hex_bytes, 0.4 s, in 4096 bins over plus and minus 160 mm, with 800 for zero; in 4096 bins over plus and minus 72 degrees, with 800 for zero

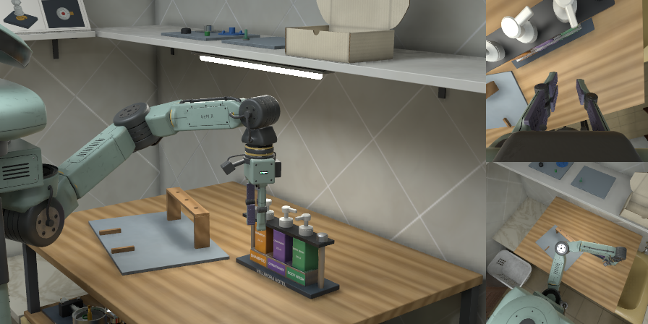R 35 532 1578, 0 100 0, 22 0 -98, 33. Base. Camera 704, 0 24 97, 100 0 0

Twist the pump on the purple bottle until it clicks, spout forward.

85F63A8027FB8023DCB8D800800800
